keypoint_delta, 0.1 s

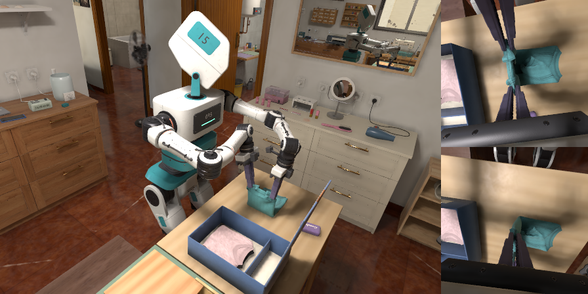R 191 788 1036, 20 96 -21, 60 5 80, 7. L 286 791 968, -10 99 0, 58 6 81, 7. Base. Camera 924, 3 50 87, 100 -6 0

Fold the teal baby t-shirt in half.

R513499518503500504498499497 L513498517498500498503501505 B500500500
